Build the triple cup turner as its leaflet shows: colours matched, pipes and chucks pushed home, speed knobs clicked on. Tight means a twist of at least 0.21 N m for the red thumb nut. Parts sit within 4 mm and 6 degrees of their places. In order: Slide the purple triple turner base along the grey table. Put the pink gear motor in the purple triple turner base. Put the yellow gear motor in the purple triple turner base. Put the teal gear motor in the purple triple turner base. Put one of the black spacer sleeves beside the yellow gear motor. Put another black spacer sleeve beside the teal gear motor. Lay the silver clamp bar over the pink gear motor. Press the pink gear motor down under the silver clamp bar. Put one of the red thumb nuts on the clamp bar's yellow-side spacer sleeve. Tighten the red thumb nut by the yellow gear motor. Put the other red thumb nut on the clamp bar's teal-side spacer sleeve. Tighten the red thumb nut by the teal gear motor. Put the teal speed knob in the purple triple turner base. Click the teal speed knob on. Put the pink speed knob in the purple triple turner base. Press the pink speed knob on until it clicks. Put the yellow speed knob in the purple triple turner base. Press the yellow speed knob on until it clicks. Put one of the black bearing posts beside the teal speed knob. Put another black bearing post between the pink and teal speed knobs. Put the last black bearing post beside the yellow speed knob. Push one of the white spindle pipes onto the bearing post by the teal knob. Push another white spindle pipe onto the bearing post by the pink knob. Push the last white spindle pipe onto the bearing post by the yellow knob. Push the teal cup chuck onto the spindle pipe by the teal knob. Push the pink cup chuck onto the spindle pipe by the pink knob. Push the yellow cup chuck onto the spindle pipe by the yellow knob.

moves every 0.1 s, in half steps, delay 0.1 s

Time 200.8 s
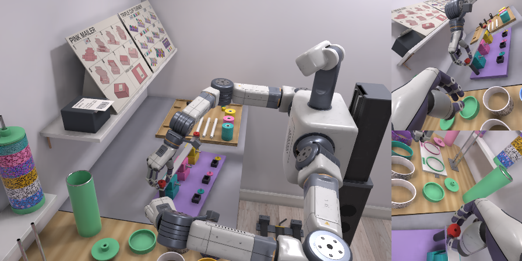C530 R473681475499600499424499435032t515523625i523570626m506570625r490540566l478539559e529631565 L481669416488594532531534411005t515463624i524443625m506444626r490460566l478461560e570641364

R534500501
R505500532
R466500554
R441500538499502498500m499494499
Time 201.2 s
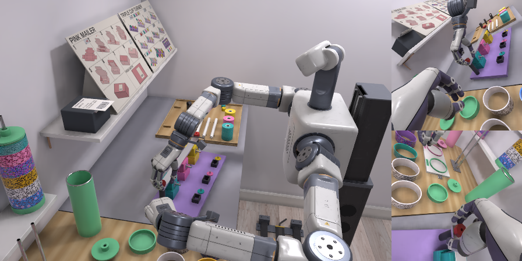C530 R476680476499600499424498435035t515523625i523570626m507577626r490540566l478539559e530632569 L481669416488594532531534411005t515463624i524443625m506444626r490460566l478461560e570641364

R446502500i500497499m499493499
R489502452i500496499m500498500e495496450
R534500431
R559498459m500501500
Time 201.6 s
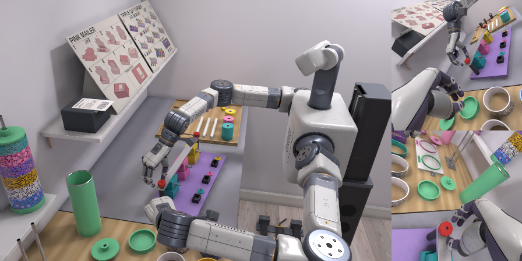C530 R469681476500600499424499435034t511521625i524570625m506569625r490540566l478539559e529632563 L481669416489594532531534411005t515463624i524443625m506444626r490460566l478461560e570641364

R558500501t507506500
R508500553t504505499
R463500569t501502500
R439502542i500501500
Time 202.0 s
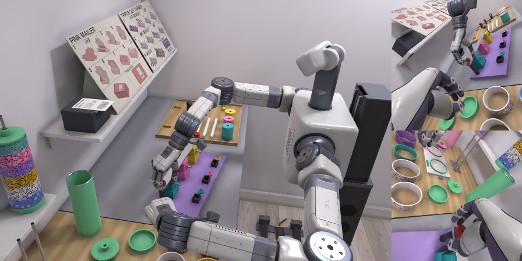C530 R476680476499600498424498435034t516524624i524570625m507576627r490540566l478539559e530631569 L481669416488594532531534411005t515463624i524443625m506444626r490460566l478461560e570641364

R446504500t499499500m499494498
R491502451i499496500m500499500
R535498432e496484454
R561498461
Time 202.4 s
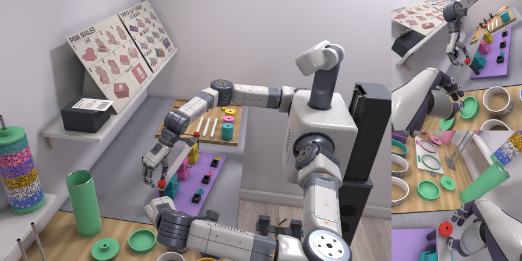C530 R469681475500600499424499435035t511521624i524570626m506570625r490540566l478539559e529632563 L481669416489594532531534411005t515463624i524443625m506444626r490460566l478461560e570641364

R555498501t508506500
R509502552t504505500
R463500569t501502500
R439502542
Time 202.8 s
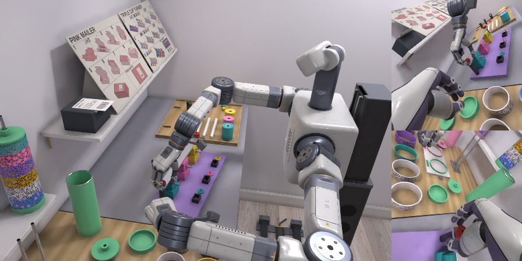C530 R476680476499600498424498435034t516524624i524570626m507576627r490540566l478539559e530631569 L481669416488594532531534411005t515463624i524443625m506444626r490460566l478461560e570641364

R445502499t499499500i499497499m499493498
R491502451m500498499
R535500432e496486454
R559500462m500501500
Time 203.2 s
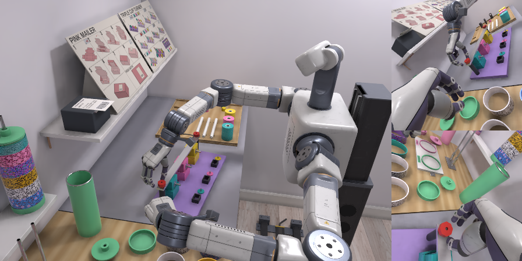C530 R469681475500600499424499435034t510520624i524570625m506569625r490540566l478539559e529632563 L481669416489594532531534411005t515463624i524443625m506444626r490460566l478461560e570641364

R557500503t508506500
R508500551
R465500568t501502500
R439502542
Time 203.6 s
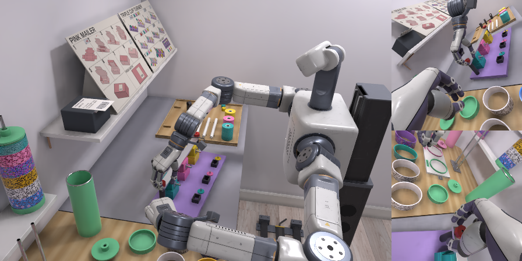C530 R476681476499600498424498435035t515523624i524570625m507576626r490540566l478539559e530631569 L481669416488594532531534411005t515463624i524443625m506444626r490460566l478461560e570641364

R446502500m499493499
R489502452m500498500
R535500432e496486454
R561500461t501500500m500501500
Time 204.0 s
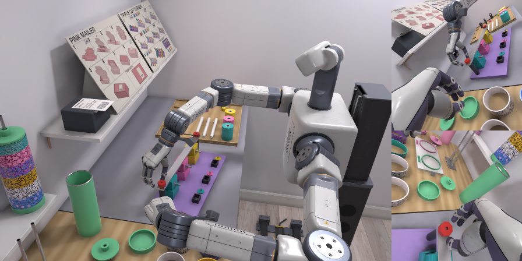C530 R469681476500600499424499435034t510521624i524570625m506570625r490540566l478539559e529632563 L481669416489594532531534411005t515463624i524443625m506444626r490460566l478461560e570641364

R557498500t508505500
R509500549t505505500
R465500568t501501500
R437502544
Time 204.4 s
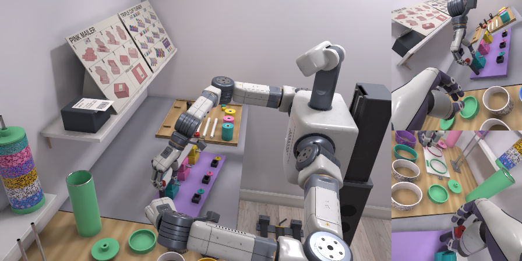C530 R476681476499600498424498435035t516523625i524570625m507576626r490540566l478539559e530631569 L481669416488594532531534411005t515463624i524443625m506444626r490460566l478461560e570641364

R443502503i499499500m499492499
R486502455m500497500
R531502433m500499500e497486456
R541500461m500501500e500484487
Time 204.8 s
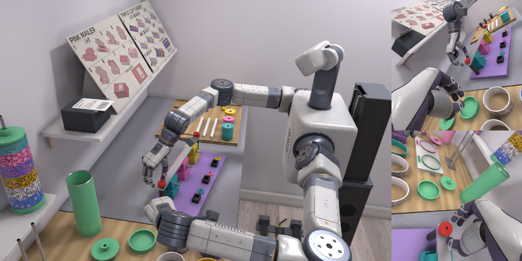C530 R469681476500600499424499435034t511521624i524570626m506570625r490540566l478539559e529632563 L481669417489594532531534411005t515463624i524443625m506444626r490460566l478461560e570641364

R528498500t509504500
R505498522t510507500
R492500525t503503500
R493502511t500501500
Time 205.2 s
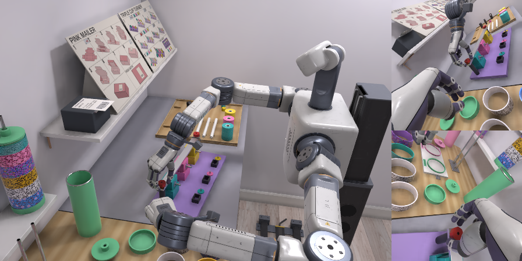C530 R473681475499600498424498435032t516523624i524570626m506571625r490540566l478539559e529630566 L481669416488594532531534411005t515463624i524443625m506444626r490460566l478461560e570641364

R497500505
hold
Rt499499500
hold
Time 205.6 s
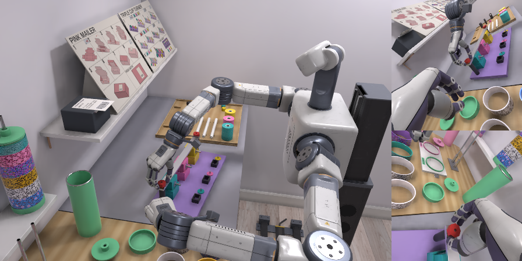C530 R473681476499600498424498435032t516524624i524570626m506571625r490540566l478539559e530631566 L481669416488594532531534411005t515463624i524443625m506444626r490460566l478461560e570641364

R498500501500492500500t499498500i500501500m500501500
R498498501500478500500
R500498503500474500500t500499500
R500500503500482500500i500501500
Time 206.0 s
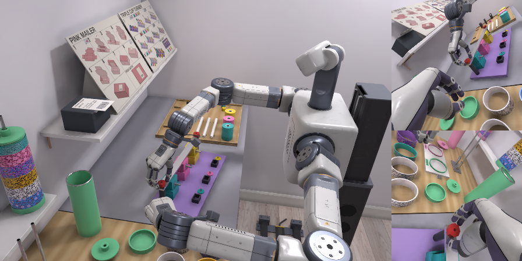C530 R473681476500600498431498428034t515522624i524571626m506571626r490540566l478539559e529632567 L481669416488594532531534411005t515463624i524443625m506444626r490460566l478461560e570641364

hold
hold
hold
Rt508514501i498491501m498489501
Rt509530494i497481494m498481492
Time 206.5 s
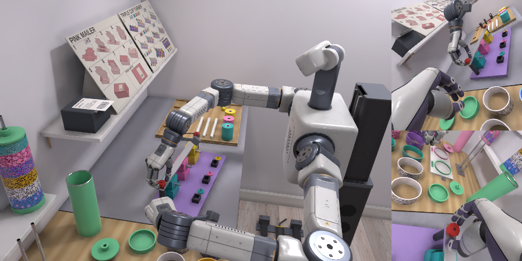C530 R472681476500600498433498426034t515522625i524572626m506571626r490540566l478539559e529633567 L481669416488594532531534411005t515463624i524443625m506444626r490460566l478461560e570641364

Rt508529494i498481494m499481492
Rt507539484i498481493m501482490
Rt508541481i498481493m501483490
R500498497t508540481
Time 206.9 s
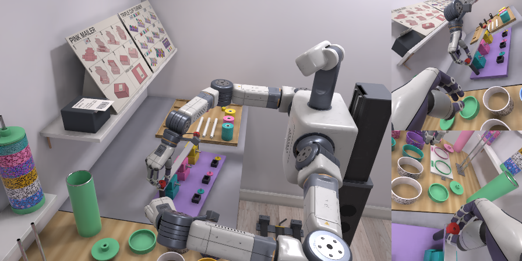C530 R472681477500600499433499426018t522531626i523567625m504561623r490540566l478539559e529633567 L481669416488594532531534411005t515463624i524443625m506444626r490460566l478461560e570641364

R500498497498500501500t508539482m502483490
Rt507537482i497479492m503488493
Rt505537483m502489494
hold
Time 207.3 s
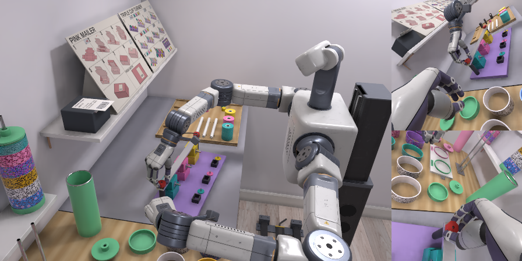C530 R472681477500600498433499425014t529533625i523568625m503555621r490540566l478539559e530633568 L481669417489594532531534411005t515463624i524443625m506444626r490460566l478461560e570641364

hold
Rt501536483
hold
R504496492500510500500t500536483
R504496492500526500500
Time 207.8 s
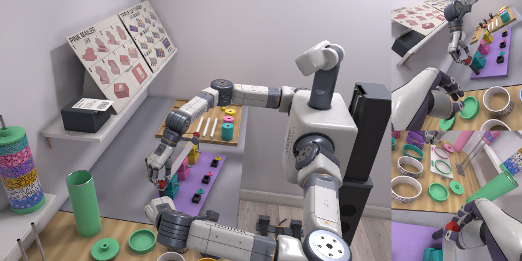C530 R472681477500600498433499426013t528533625i522568625m502555621r490540566l478539559e530633568 L481669416488594532531534411005t515463624i524443625m506444626r490460566l478461560e570641364

R504498492500540500500t499536483
R504498492498546501500
R502498493498548501500
R501498492498548501500e498498478
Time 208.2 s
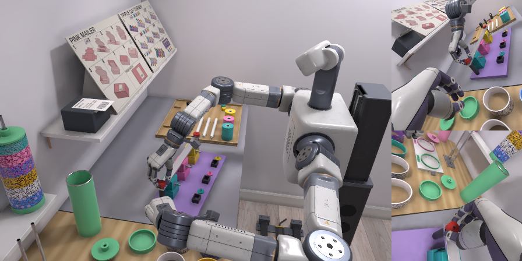C530 R473681477499600499416499446014t526533625i522568625m502556621r490540566l478539559e530629566 L481669416488594532531534411005t515463624i524443625m506444626r490460566l478461560e570641364

R499498493500548500500
R499498493500548500500
R498498494500538500500
R498498494498524501500
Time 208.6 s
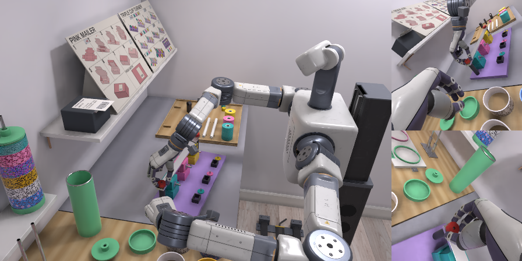C530 R473681477499600500404499471016t522531626i523568625m502558622r490540566l478539559e529629561 L481669416488594532531534411005t515463624i524443625m506444626r490460566l478461560e570641364

hold
hold
hold
R497500497498516501500e498508488
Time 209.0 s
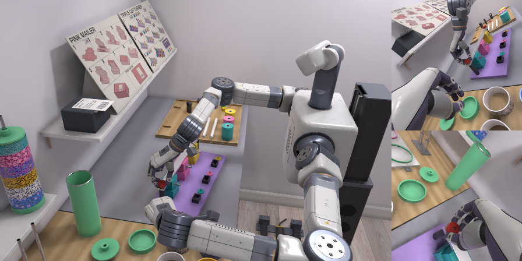C530 R473681477499600499403499475017t522531626i523568625m501558622r490540566l478539559e529629561 L481669416488594532531534411005t515463624i524443625m506444626r490460566l478461560e570641364

R497500497498528501500e497516477
R497500497500538500500
R497498497500538500500
R497498497500528500500
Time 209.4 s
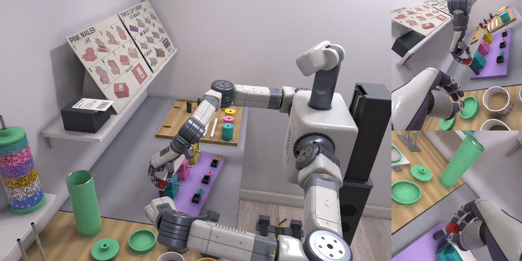C530 R473681477499600499400499493017t519531626i523568625m501560622r490540566l478539559e529631557 L481669416488594532531534411005t515463624i524443625m506444626r490460566l478461560e570641364

hold
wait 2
Rt506520494i499489497m502492497
Rt499500500i500499500m500499500
Rt500498500i500502500m499502500
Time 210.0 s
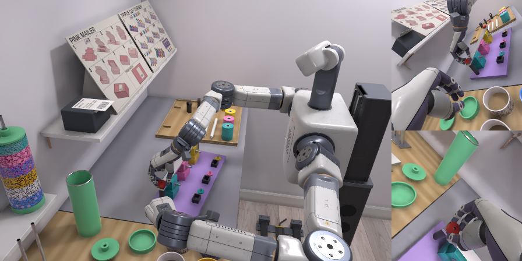C530 R473681476499600500400499499018t518530626i523567625m502560622r490540566l478539559e529630555 L481669416488594532531534411005t515463624i524443625m506444626r490460566l478461560e570641364

Rt501497499i500505500m499504500
Rt501488498i500511500m500512501
Rt499489498i500508500m502513502
Rt498493499i501501500m503507502
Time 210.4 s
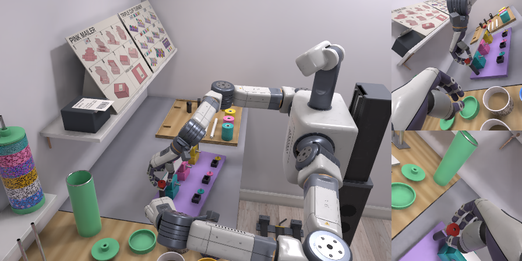C530 R473680476499600499400499500035t518522625i523575625m501569623r490540566l478539559e529630555 L481669416488594532531534411005t515463624i524443625m506444626r490460566l478461560e570641364

Rt498500499i501496500m503501501
Rt498503500m503499501
hold
R500490500m502500500
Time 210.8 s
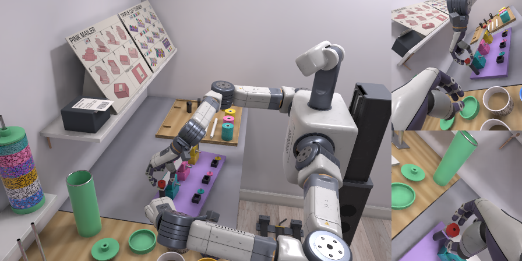C530 R473680476499600499400499500038t515519624i524573625m505573625r490540566l478539559e529630555 L481669416488594532531534411005t515463624i524443625m506444626r490460566l478461560e570641364

R500470500
R503448513500502500500
R511434532500506500500
R523444569500510500500
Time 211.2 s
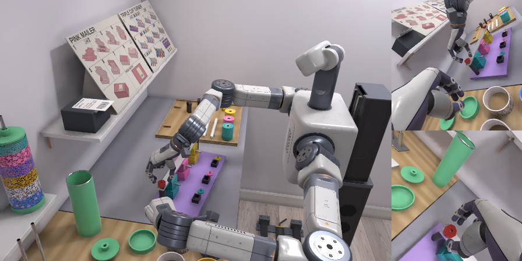C530 R473674477499600499400499500037t515520624i524573625m506572625r490540566l478539559e529626557 L481669416488594532531534411005t515463624i524443625m506444626r490460566l478461560e570641364

R536472607500512500500
R543498638500512500500e519494634
R548510647500512500500e529500636
R551510650502514499500e542500639
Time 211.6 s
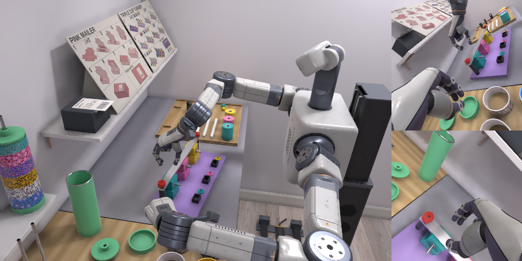C530 R480669497498600499400498508037t515520624i524573625m506572625r490540566l478539559e533624579 L481669416488594532531534411005t515463624i524443625m506444626r490460566l478461560e570641364

R551510647500514497500e551504632
R551510647500514497500e561506628
R550510646500512497500e571512625
R549510648502512499500e583512621
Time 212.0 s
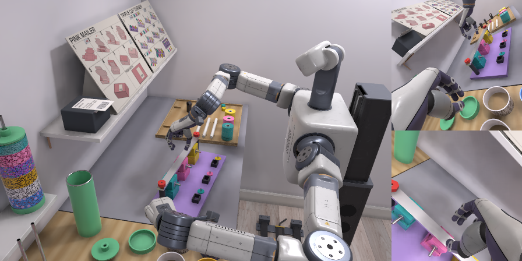C530 R489671525498600499401498517037t515520624i524573625m506572625r490540566l478539559e544626603 L481669416488594532531534411005t515463624i524443625m506444626r490460566l478461560e570641364

R549510648502512499500e595512616
R551510647502512499500e606510607
R550510646500514497500e614512598
R550510646500514497500
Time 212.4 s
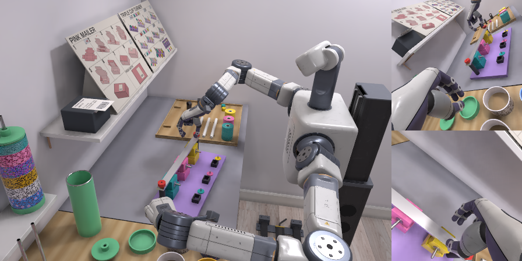C530 R499673553498600500403499524037t515520624i524573625m506572625r490540566l478539559e563628624 L481669416488594532531534411005t515463624i524443625m506444626r490460566l478461560e570642364

R548508644502514499500
R548508644500512500500
R548508647500512500500
R549508648500512500500e642518541
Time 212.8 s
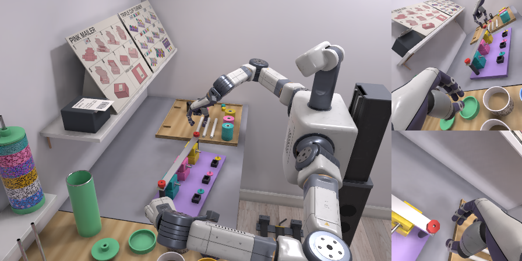C530 R508674580499600499405499533037t515520624i524573625m506572625r490540566l478539559e588633638 L481669416488594532531534411005t515463624i524443625m506444626r490460566l478461560e570642364

R549508648502514499500e638514529
R550510646502514499500e630512517
R548510644502514499500
R548510644500512500500
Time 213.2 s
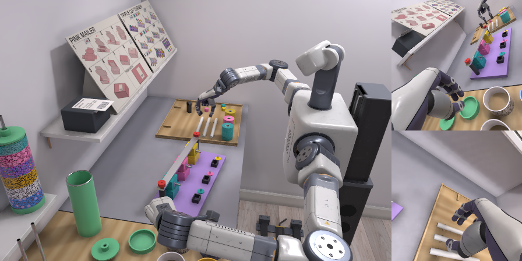C530 R517676607499600500409500541037t515520624i524573625m506572625r490540566l478539559e614635642 L481669416488594532531534411005t515463624i524443625m506444626r490460566l478461560e570641364

R548508647500512500500
R549508648500512500500
R550508646502514499500
R548508644502514499500e560510487
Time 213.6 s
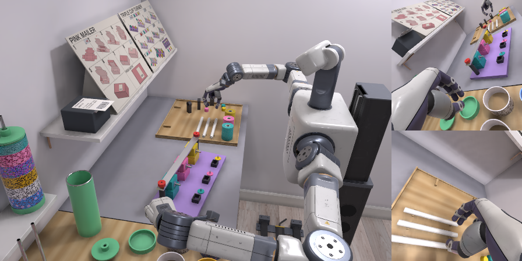C530 R526678635500600499412500548037t515520624i524573625m506572625r490540566l478539559e631637640 L481669416488594532531534411005t515463624i524443625m506444626r490460566l478461560e570641364

R548508644500514500500e550510488
R548510647500512500500e537508488
R550508646501512502500e524504491
R550510646503514500500e512502495
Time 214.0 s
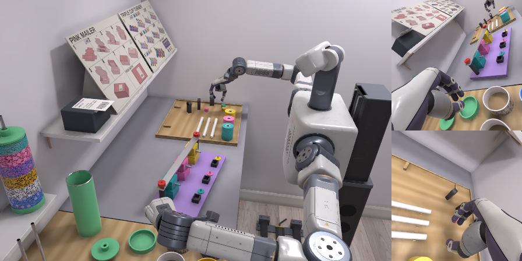C530 R535679662500600499416500555037t515520624i524573625m506572625r490540566l478539559e638639638 L481669416488594532531534411005t515463624i524443625m506444626r490460566l478461560e570641364

R548514644502514499500e502502499
R541536619502514499500
R525568578500512500500
R512584537501510502500
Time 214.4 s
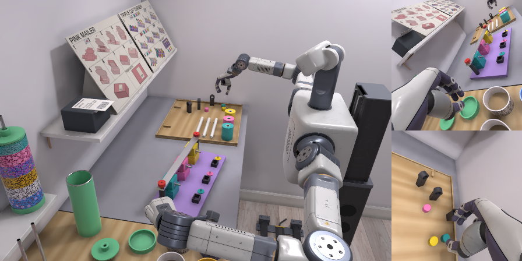C530 R544684687500600500422501562037t515520624i524573625m506572625r490540566l478539559e638639638 L481669416488594532531534411005t515463624i524443625m506444626r490460566l478461560e570641364

R503572510
R501542502
R499518498
R499506498
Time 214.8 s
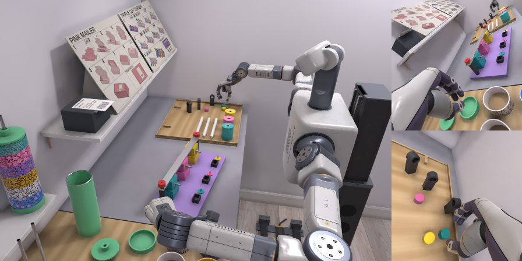C530 R545696690500600500424500564037t515520624i524573625m506572625r490540566l478539559e638639638 L481669416488594532531534411005t515463624i524443625m506444626r490460566l478461560e570641364

hold
hold
R500512500499502498500
R500524500
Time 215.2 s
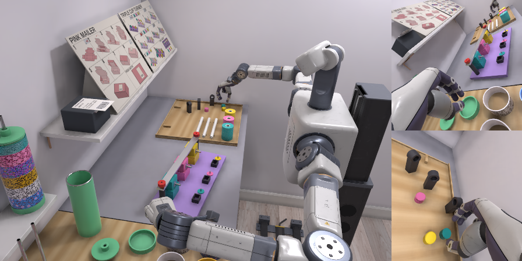C530 R545696690500600500424500564037t515520624i524573625m506572625r490540566l478539559e638639638 L481669416488594532531534411005t515463624i524443625m506444626r490460566l478461560e570641364

R499538498
R499542498
R502540499
R501530502
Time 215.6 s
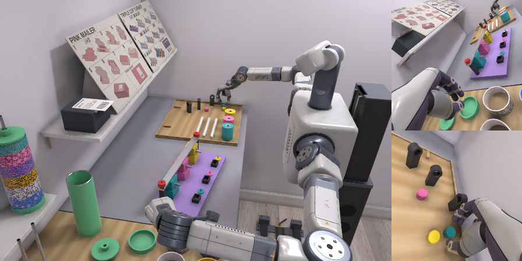C530 R545703690500600500424501565037t515520624i524573625m506572625r490540566l478539559e636638639 L481669416488594532531534411005t515463624i524443625m506444626r490460566l478461560e570641364

R500516500
hold
hold
hold
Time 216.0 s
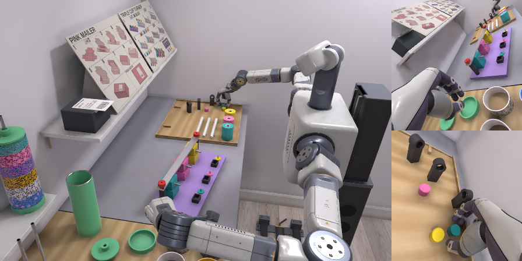C530 R545706690500600500424501565037t515520624i524573625m506572625r490540566l478539559e636638639 L481669416488594532531534411005t515463624i524443625m506444626r490460566l478461560e570641364

Rt500505500i500496500m500496500
hold
Rt500505500i500495500m500496500
Rt500504500i500495500m500496500
Rt500504500i500495500m500496500
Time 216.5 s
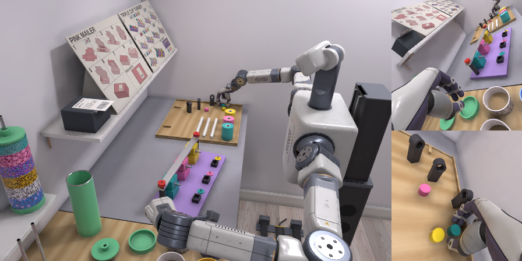C530 R545706690500600500424500565027t515525624i524568625m506568625r490540566l478539559e636638639 L481669416488594532531534411005t515463624i524443625m506444626r490460566l478461560e570641364

Rt500504500i500495500m500496500
Rt500504500i500495500m500496500
Rt500504500i500495500m500496500
Rt500501500i500499500m499500500
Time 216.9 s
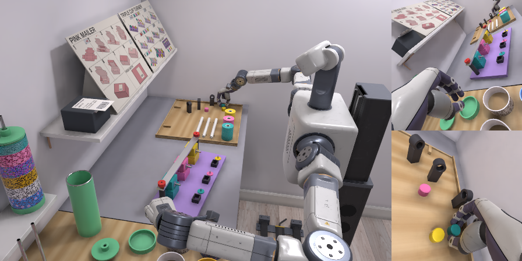C530 R545706690500600500424500565019t515529625i524562626m506564625r490540566l478539559e636638639 L481669416488594532531534411005t515463624i524443625m506444626r490460566l478461560e570641364

Rt501509498i499497499m500497499r500500499
Rt502516495i499494498m500494497r500500497l501500497
Rt502520493i498491497m500491496
R500498500r500500497
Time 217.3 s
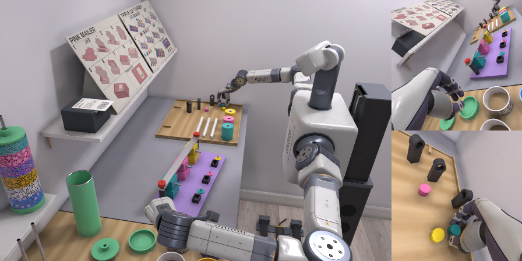C530 R545706690500600500424500565016t515531624i524562626m506563625r490540564l479539558e636638639 L481669416488594532531534411005t515463624i524443625m506444626r490460566l478461560e570641364

R500480500t501519494i498489496m499489496r500500497l501501497
R500456500
R500424500r500500497
R498402494i499490497m500490496r500501497l500500498
